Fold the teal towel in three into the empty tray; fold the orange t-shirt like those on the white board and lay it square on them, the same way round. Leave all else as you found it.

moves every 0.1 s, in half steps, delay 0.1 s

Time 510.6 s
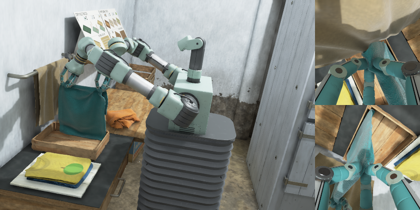C521 R443621605471596505486500401003t500481645i505499646m495499647e481574669 L397621612452588507514500599007t500519645i507499647m492499646e461573547

R500530473 L498530472
R499532469 L497532467
R499532466 L497532464
R497532462 L497532462
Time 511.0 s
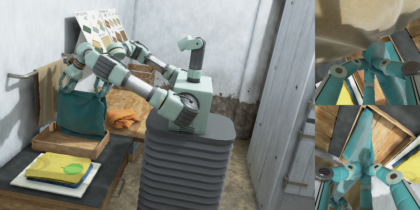C521 R442628600471596505486500401003t500481645i505499646m495499647e477578664 L396628606452588507514500599007t500519645i507499647m492499646e458576539

R496532460 L498532459
R496532460 L498532459
R496532460499500501500 L497532462
R497530462 L496532463
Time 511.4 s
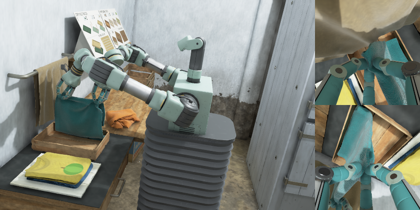C521 R441634594471596505486501401003t500481645i505499646m495499647e475581659 L395634600452588507514500599007t500519645i507499647m492499646e457578534

R497532464 L497532464
R497530467 L499530466
R499532469 L500530467
R499530469 L499530469
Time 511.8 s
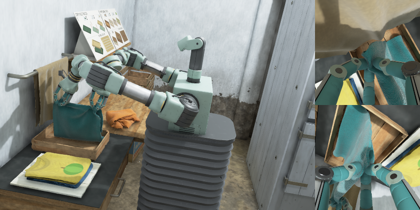C521 R440640587471595504486500401003t500481645i505499647m495499647e472585653 L394640593452588507514500599007t500519645i507499647m492499646e456582528

R499530469 L499530469
R499528469 L497528470
R498528472 L498528472
R500526473 L498528472
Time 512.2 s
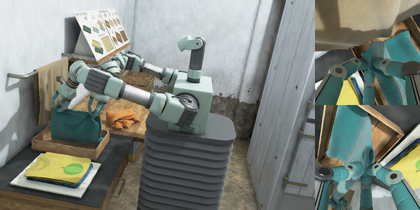C521 R440646581471595504486500401003t500481645i505499647m495499647e470589648 L393646588452588507514500599007t500519645i507499647m492499646e455585522

R500526476 L500526473
R500524476 L498524474
R500522476 L501522477
R501522477 L500520479
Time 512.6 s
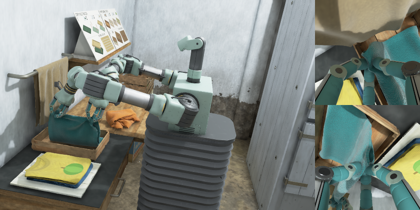C521 R439651577471595504486500401003t500481645i505499647m495499647e469593643 L393651583452588507514500599007t500519645i507499647m492499646e455588518

R499520482 L500520479
R499518482 L499518482
R499516484 L501516483
R501514486 L501514486
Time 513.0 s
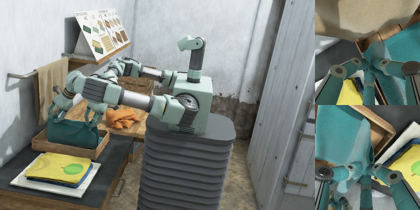C521 R438656572470595504486500401003t500481645i505499647m495499647e468596638 L392656578453588507514500599007t500519645i507499647m492499646e455591514

R501512489 L501512489
R502506493
L503500497
hold
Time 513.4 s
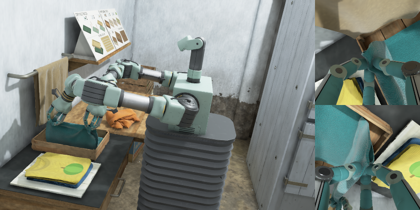C521 R438658570471595504486500401003t500481645i505499647m495499647e468598636 L392658576453588507514500599007t500519645i507499647m492499646e455592512

hold
hold
hold
hold
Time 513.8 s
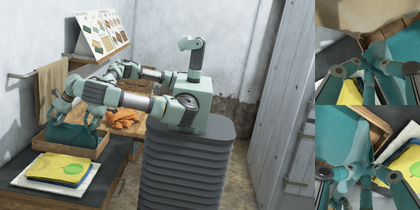C521 R438658570470595504486500401003t500481645i505499647m495499647e468598636 L392658576453588507514500599007t500519645i507499647m492499646e455592512

R503496503 L501496504
R504496504
hold
hold
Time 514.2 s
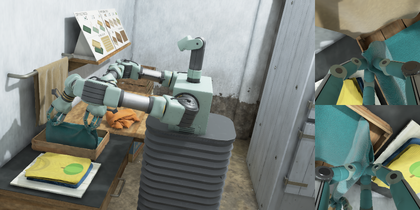C521 R438658570470595504486500401003t500481645i505499647m495499647e468598637 L392658576453588507514500599007t500519645i507499647m492499646e455592513

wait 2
R503498497 L503496497
R502498493 L502496493
R501498486 L501498489
R501498483 L501498483
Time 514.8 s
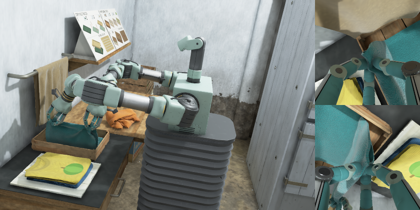C521 R438658570470595504486500401003t500481645i505499647m495499647e468598636 L392658576453588507514500599007t500519645i507499647m492499646e455592512

R501498480 L501498480
R501498480 L500498479
R498498480 L500498479
R500498479 L500498479
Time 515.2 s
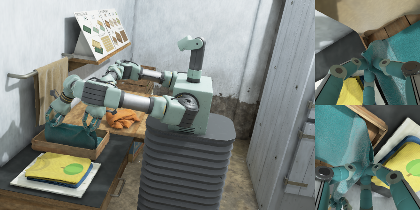C521 R438658566471595504486500401003t500481645i505499647m495499647e468598632 L391658572453588507514500599007t500519645i507499647m492499646e456592509

R500498479 L501498480
R499498482 L499498482
R501498486 L499498484
R501498489 L501498489
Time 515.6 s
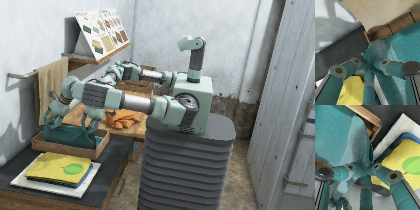C521 R437658562471595504486500401003t500481645i505499647m495499647e469598628 L390659568452588507514500599007t500519645i507499647m492499646e457593506

hold
L501496499
L503496500
hold
hold
